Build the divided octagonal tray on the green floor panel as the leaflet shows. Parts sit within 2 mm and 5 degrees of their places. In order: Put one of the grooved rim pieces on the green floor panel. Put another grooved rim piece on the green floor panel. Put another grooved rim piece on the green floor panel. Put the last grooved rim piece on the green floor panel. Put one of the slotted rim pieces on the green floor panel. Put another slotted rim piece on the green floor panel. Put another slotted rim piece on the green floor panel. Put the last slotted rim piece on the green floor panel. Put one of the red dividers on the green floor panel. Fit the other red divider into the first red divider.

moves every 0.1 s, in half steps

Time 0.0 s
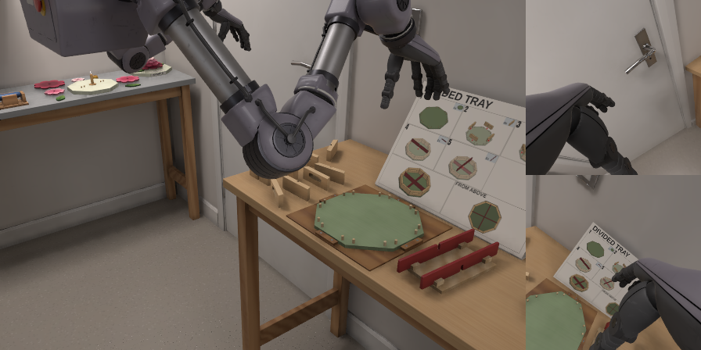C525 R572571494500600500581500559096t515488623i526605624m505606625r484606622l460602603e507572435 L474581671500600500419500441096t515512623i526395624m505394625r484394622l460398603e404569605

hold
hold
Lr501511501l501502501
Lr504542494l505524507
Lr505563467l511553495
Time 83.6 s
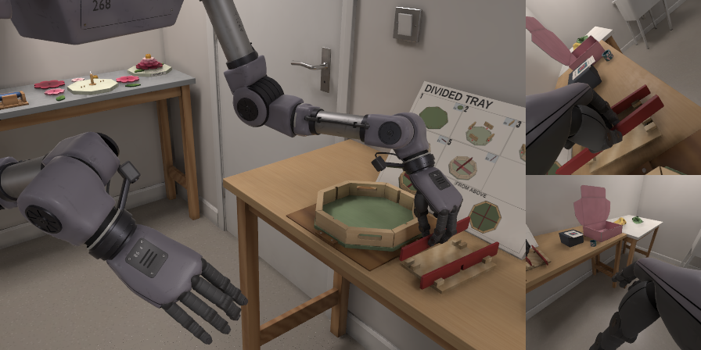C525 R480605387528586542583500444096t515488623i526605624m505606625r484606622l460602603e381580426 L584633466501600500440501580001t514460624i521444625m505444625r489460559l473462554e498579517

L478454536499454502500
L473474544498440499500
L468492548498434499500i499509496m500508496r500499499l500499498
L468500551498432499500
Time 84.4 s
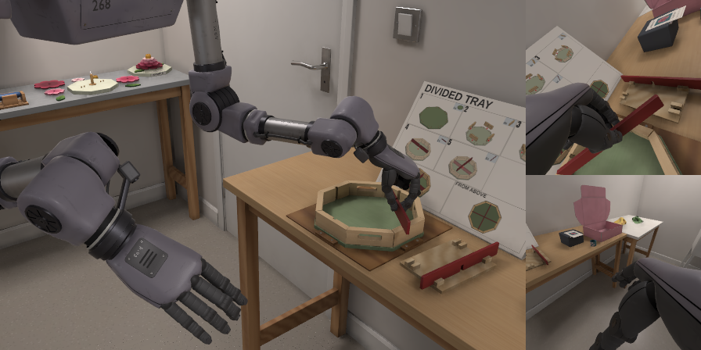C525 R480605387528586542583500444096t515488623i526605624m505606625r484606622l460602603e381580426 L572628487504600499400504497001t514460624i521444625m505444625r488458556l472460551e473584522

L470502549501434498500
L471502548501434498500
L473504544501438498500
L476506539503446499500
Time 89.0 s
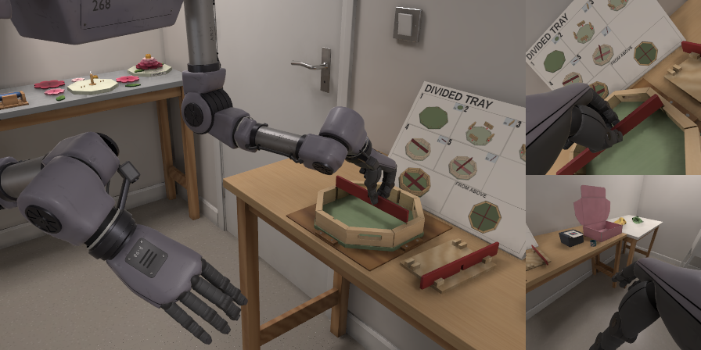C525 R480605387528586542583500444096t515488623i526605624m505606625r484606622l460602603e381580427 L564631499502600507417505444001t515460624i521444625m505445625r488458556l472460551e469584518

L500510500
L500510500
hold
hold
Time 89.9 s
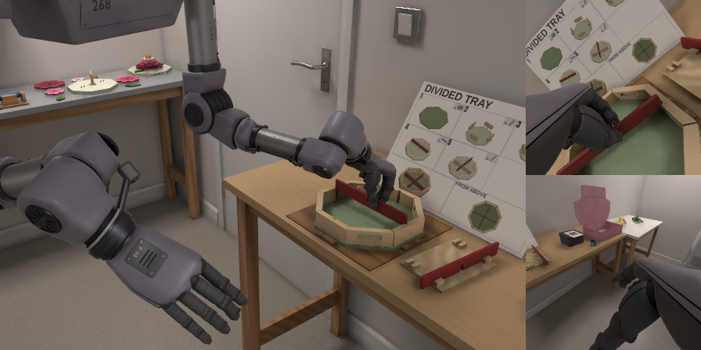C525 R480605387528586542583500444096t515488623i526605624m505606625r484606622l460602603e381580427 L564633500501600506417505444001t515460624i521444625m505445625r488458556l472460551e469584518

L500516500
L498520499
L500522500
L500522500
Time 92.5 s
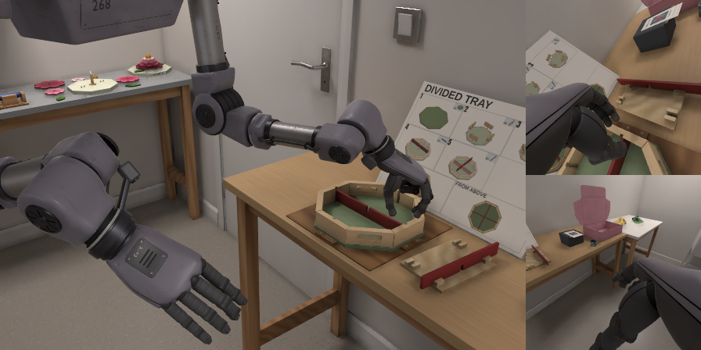C525 R480605387528586542583500444096t515488623i526605624m505606625r484606622l460602603e381580427 L576628479503600503400502509033t515477625i523429625m505429625r489460566l473463559e477583515

L539500435497564501500
L540500436499564502500
L537500438499560502500
L537500438498560503500
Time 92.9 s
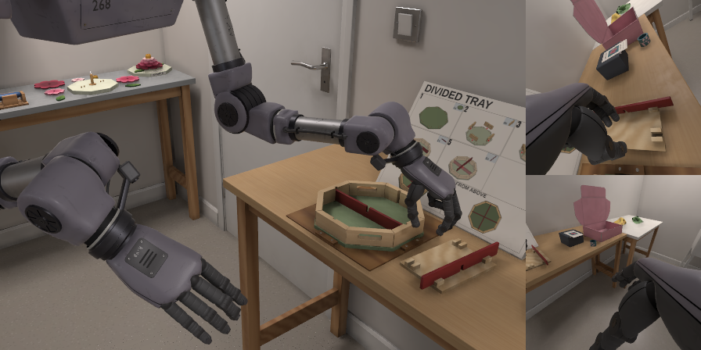C525 R480605387528586542583500444096t515488623i526605624m505606625r484606622l460602603e381580427 L584628465503600501416502554033t515477625i523429625m505429625r489460566l473463559e490581511

L537502438498560503500
L534510446499554502500
L527520456499544502500
L516524472499526502500
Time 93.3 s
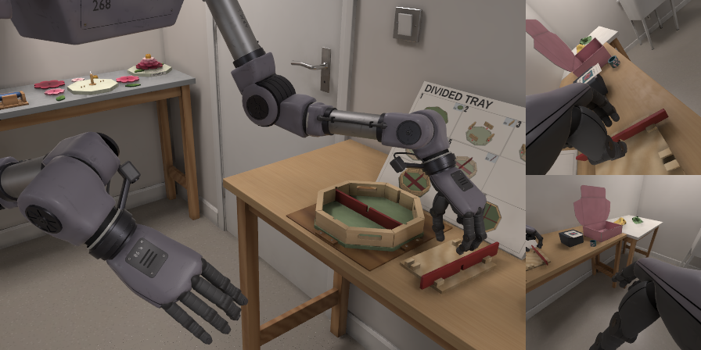C525 R480605387528586542583500444096t515488623i526605624m505606625r484606622l460602603e381580427 L591630453501600500443501582033t515477625i523429625m505429625r489460566l473463559e505574505

L507520486499514502500
L501512496
L500504500500502500500
hold
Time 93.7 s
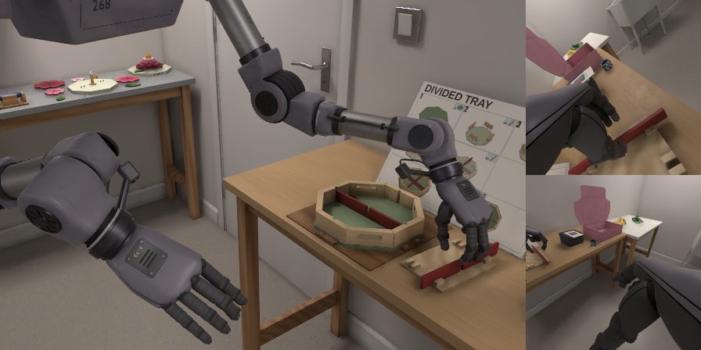C525 R480605387528586542583500444096t515488623i526605624m505606625r484606622l460602603e381580427 L592633451500600500449501586033t515477625i523429625m505429625r489460566l473463559e508572504

hold
L502510501500498500500t500497500i500502500m500502500
L503520499t500493500i500505500m500505500
L503528499m500505500
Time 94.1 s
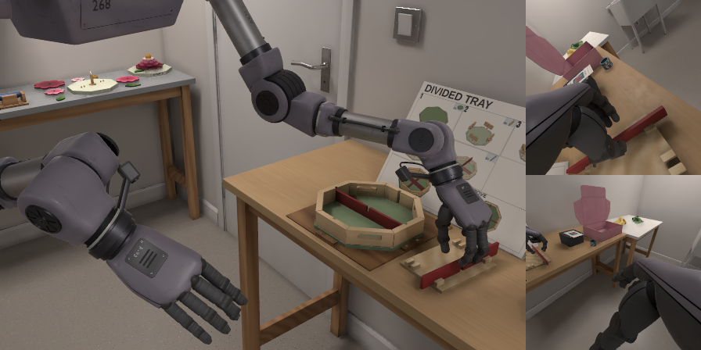C525 R480605387528586542583500444096t515488623i526605624m505606625r484606622l460602603e381580427 L593635451500600500448500586028t515474625i522431625m505431625r489460566l473463559e509572503

L501532498t500494500i500505500m500505500
L500528500t500495500i500505500m500505500
L500518500t500495500i500505500m500505500
L500508500t500495500i499505500m500505500
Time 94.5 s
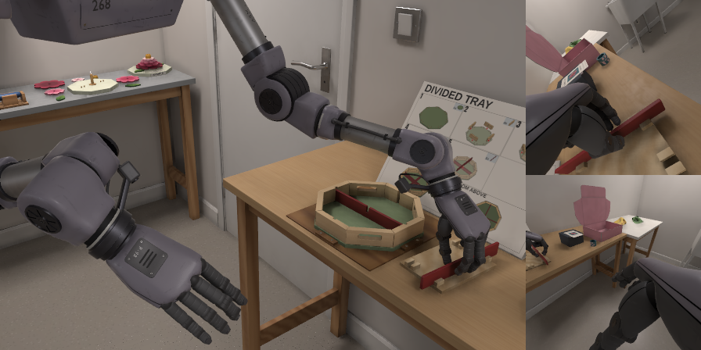C525 R480605387528586542583500444096t515488623i526605624m505606625r484606622l460602603e381580427 L593641451500600500448500585015t515467625i522437625m505438625r489460566l473463559e511571502

Lt500495500i499505500m500505500
Lt500495500i499506500m500505500
Lt500494500i499506500m500505500
Lt500494500i499506500m500505500
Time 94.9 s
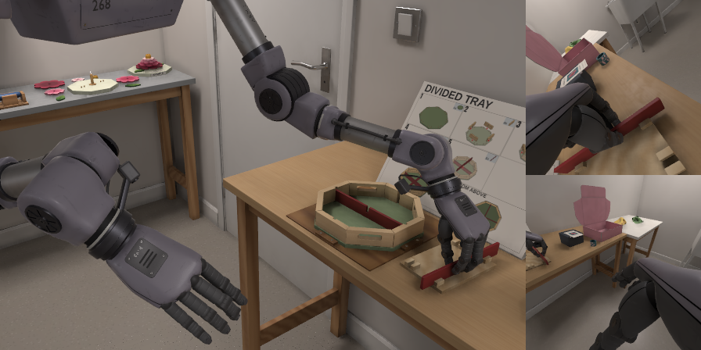C525 R480605387528586542583500444096t515488623i526605624m505606625r484606622l460602603e381580427 L593641451500600500448501585004t515462625i521443626m505443626r489460566l473463559e510571502

Lt501495498i500502499m500502499
Lt502488495i500505497m500504497r500500499l500500499
Lt502482493i499508497m500507496r500500497l500500497
Lt502481493i499509497m500508496
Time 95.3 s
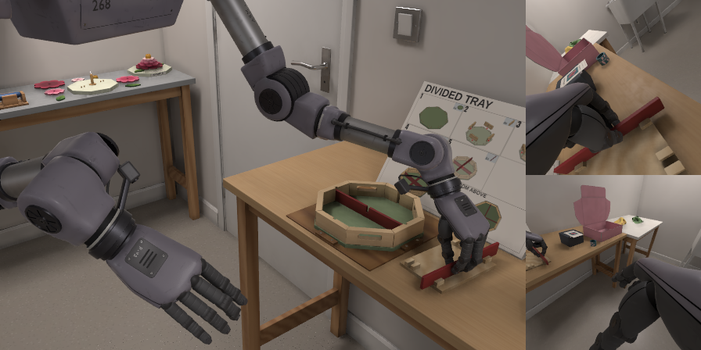C525 R480605387528586542583500444096t515488623i526605624m505606625r484606622l460602603e381580427 L593641451500600500448500585001t515460624i521444626m505444625r489460564l473463558e510571502

L500498500i499510496r500500497l500500498
L499488502r500500497l500500498
L497474505t503483493l500500498
L486452522500498500500r500500497l500500498
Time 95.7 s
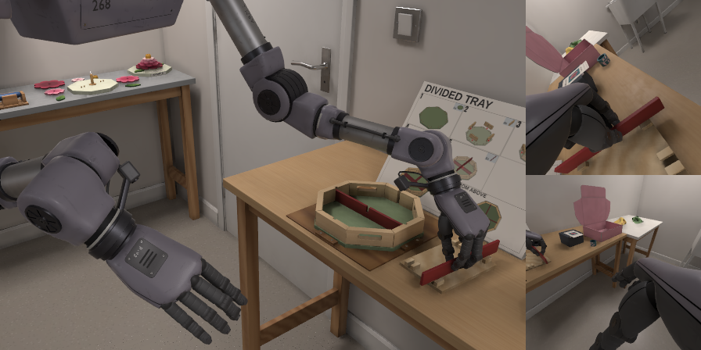C525 R480605387528586542583500444096t515488623i526605624m505606625r484606622l460602603e381580426 L592639451501600500448501586001t514460624i521444625m505444625r489460561l473463555e509572503

L469438542
L447452573498496499500r500499497l500499498
L431474593
L423490605497496501500
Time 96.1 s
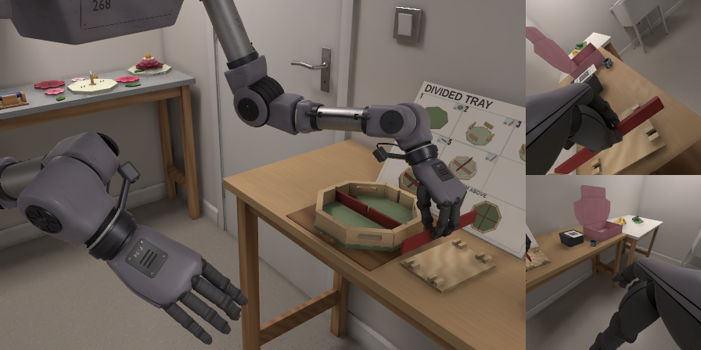C525 R480605387528586542583500444096t515488623i526605624m505606625r484606622l460602603e381580426 L582629465502600499446502584001t515460624i521444625m505444625r488459557l473462553e496580519

L421498608496496499500r500499499l500499499
L421502608496496499500
L421502604496496499500
L428502597496496499500r500499499l500499499
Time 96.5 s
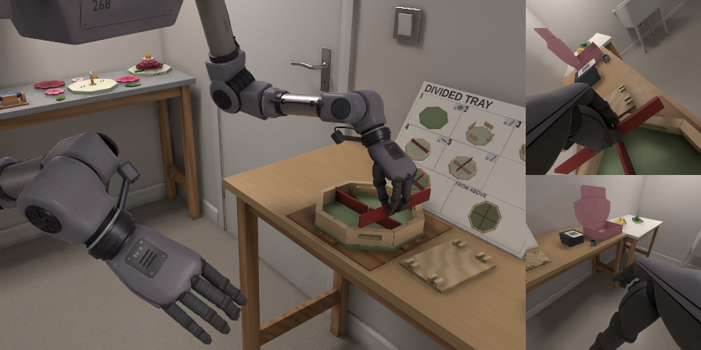C525 R480605387528586542583500444096t515488623i526605624m505606625r484606622l460602603e381580426 L565628488503600496443505582001t515460624i521444625m505444625r488458556l472461552e480579549

L440504580498496499500
L461506551
L482506524
L494504508
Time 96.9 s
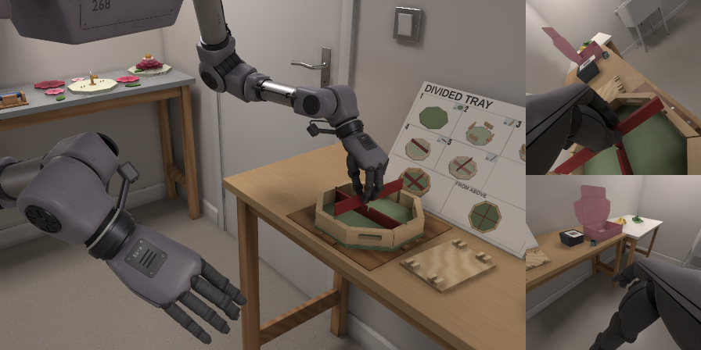C525 R480605387528586542583500444096t515488623i526605624m505606625r484606622l460602603e381580426 L556629500504600495442506581001t515460624i521444625m505444625r488457556l472460551e473572566

hold
hold
hold
L501502503498500499500
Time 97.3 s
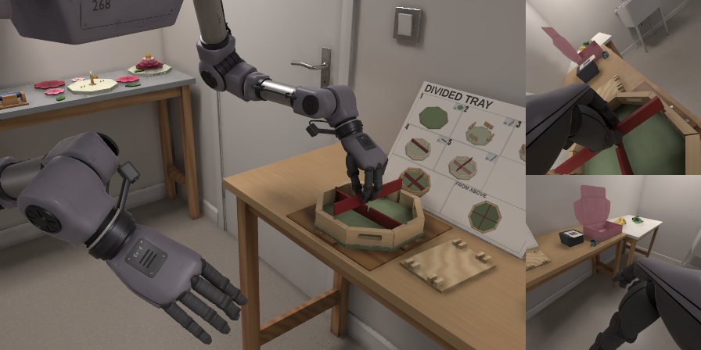C525 R480605387528586542583500444096t515488623i526605624m505606625r484606622l460602603e381580427 L556629501504600495442506581001t515460624i521444625m505444625r488457556l472460551e473572566

L499504504
L499506504499500497500
L500506500
L498508499
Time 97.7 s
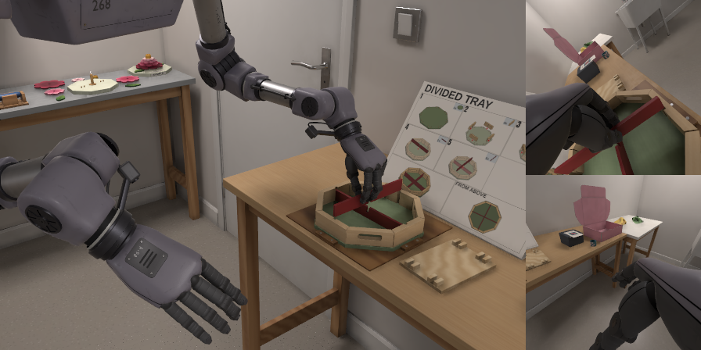C525 R480605387528586542583500444096t515488623i526605624m505606625r484606622l460602603e381580427 L556631501505600495442507581001t515460624i521444625m505444625r488457556l472460551e473572567

L500508500
L500508500
L501508498
L500506500
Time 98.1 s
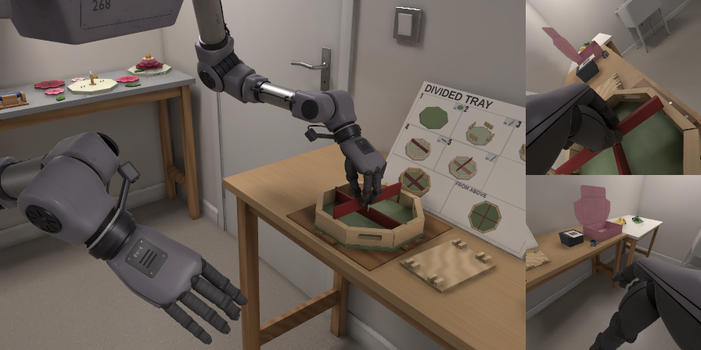C525 R480605387528586542583500444096t515488623i526605624m505606625r484606622l460602603e381580427 L556632501505600495442507581001t515460624i521444625m505444625r488457556l472460551e472573565

hold
hold
hold
L501506498
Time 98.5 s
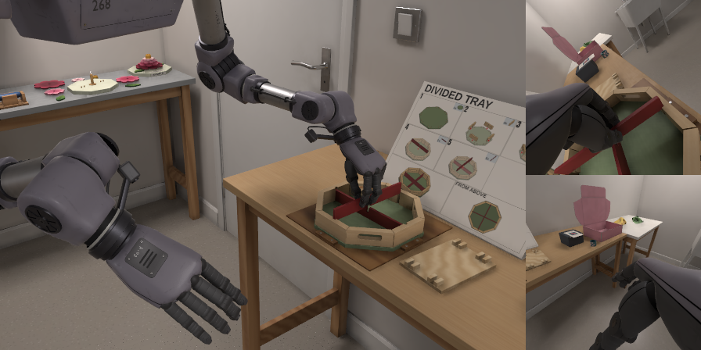C525 R480605387528586542583500444096t515488623i526605624m505606625r484606622l460602603e381580427 L556633501505600495442507581001t515460624i521444625m505444625r488457556l472460551e472573565

L501512498
L500518500
L500520500
L500522500
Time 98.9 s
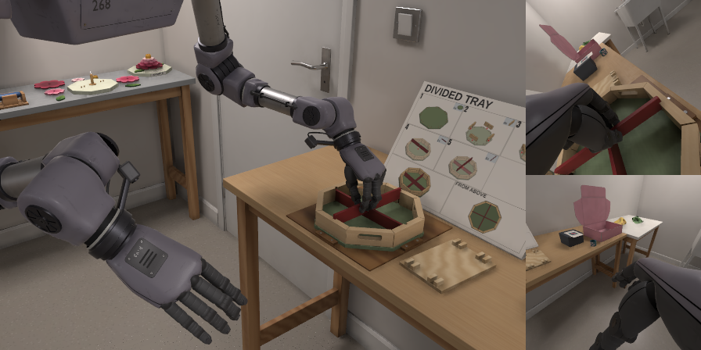C525 R480605387528586542583500444096t515488623i526605624m505606625r484606622l460602603e381580427 L556637501505600495442507581001t515460624i521444625m505444625r488457556l472460551e472574563

L500520500
L500516500
L500514500
hold
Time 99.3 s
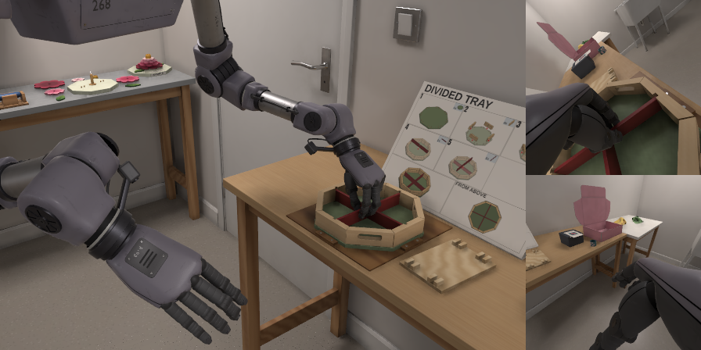C525 R480605387528586542583500444096t515488623i526605624m505606625r484606622l460602603e381580427 L556640501505600495442508581001t515460624i521444625m505444625r488457556l472460551e471575561

L500502500
hold
hold
Lt501492497i500505498m500504498
L500498500t499500500i500501500m500501500
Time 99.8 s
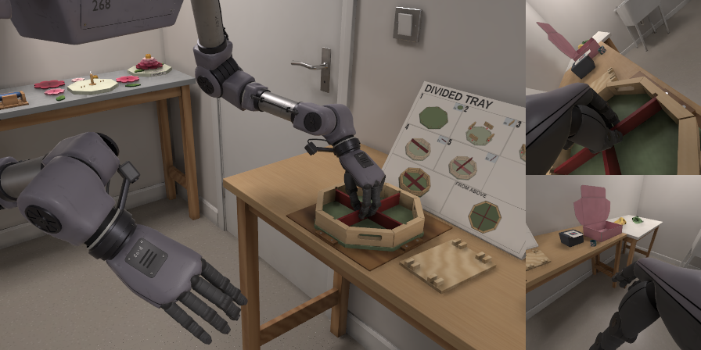C525 R480605387528586542583500444096t515488623i526605624m505606625r484606622l460602603e381580427 L556640501505600495442508581002t514461624i521444625m505444625r488457556l472460551e471575561

Lt500501500i500499500m500499500
L500498500
L500488500i500499500m500499500
L497476501t500501500i500499500m500498500
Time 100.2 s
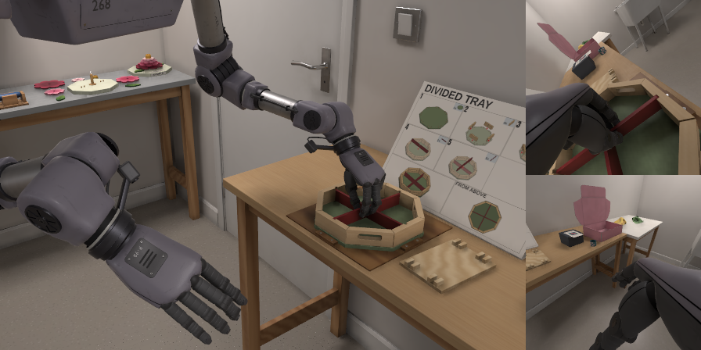C525 R480605387528586542583500444096t515488623i526605624m505606625r484606622l460602603e381580426 L556638501505600495442507581005t514462625i521442626m505442626r488457556l472460551e472575562

L486456503t500505500i500495500m500495500r500500501
L468438505t501510500i501492500m500492500r500502505l500501504
L437430511t501511500i501490500m500490500r500503506
L412428513t500511500i501490500m500490500r500502507l500501505
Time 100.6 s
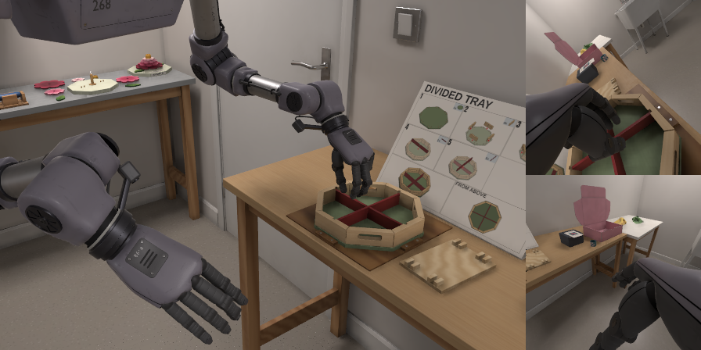C525 R480605387528586542583500444096t515488623i526605624m505606625r484606622l460602603e381580426 L546625503506600495442508581024t515472625i522433626m505433626r489460561l473461554e467569571

L401428516t500511500i501490500m500489500r500501505l500501504
L409430514t500511500i501489500m500489500r500500504l500501504
L433428511t500511500i501489500m500489500
L462432506t500511500i501489500m500489500
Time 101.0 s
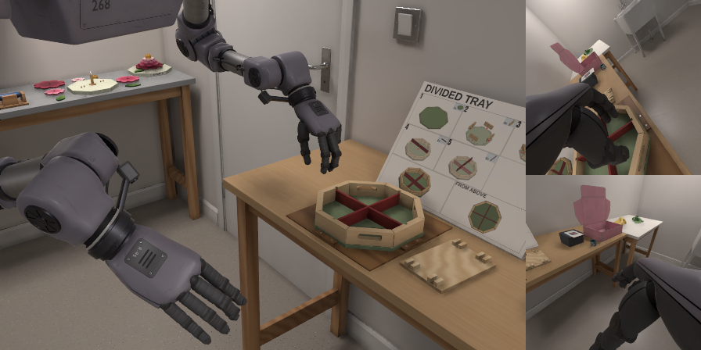C525 R480605387528586542583501444096t515488623i526605624m505606625r484606622l460602603e381580426 L529609505506600495442508581052t515486625i524419626m505419626r489460566l473462559e457557584

L484448502t500511500i501489500m500489500
L496468499t500512500i501489500m500489500
L498484499t500512500i501490500m500489500
Lt500511500i501490500m500490500
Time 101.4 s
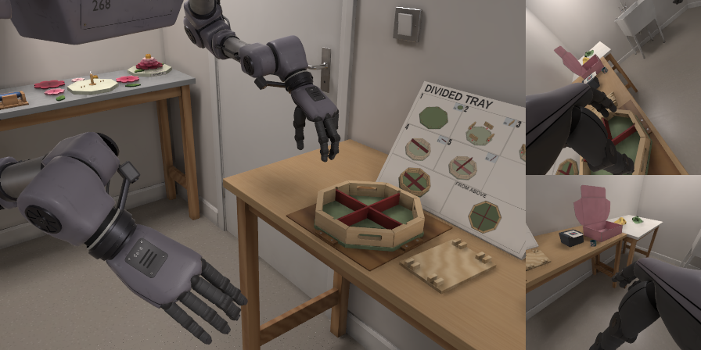C525 R480605387528586542583500444096t515488623i526605624m505606625r484606622l460602603e381580426 L528603505505600495442507581081t515501625i525405626m505404626r489460566l473462559e461550591

Lt500511499m500490499
Lt500510498i501491498m500491499
Lm500494500
hold
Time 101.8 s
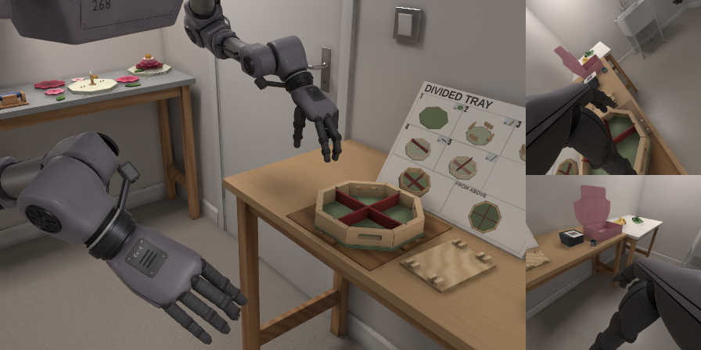C525 R480605387528586542583500444096t515488623i526605624m505606625r484606622l460602603e381580427 L528603505505600495442507581096t515512623i526395624m505394625r489460566l473462559e461549591

hold
hold
hold
hold
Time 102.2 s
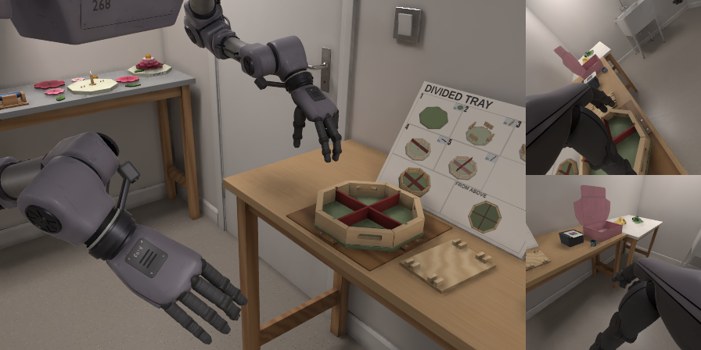C525 R480605387528586542583500444096t515488623i526605624m505606625r484606622l460602603e381580427 L528603505505600495442507581096t515513623i526395624m505394625r489460566l473462559e461549591

hold
hold
hold
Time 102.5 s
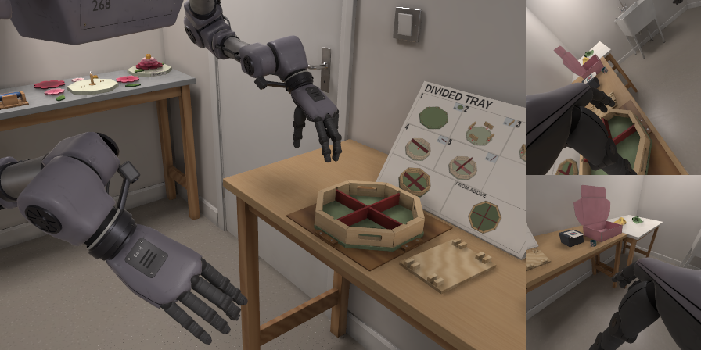C525 R480605387528586542583500444096t515488623i526605624m505606625r484606622l460602603e381580427 L528603505505600495442507581096t515513623i526395624m505394625r489460566l473462559e461549591

hold
hold
hold
hold
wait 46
done
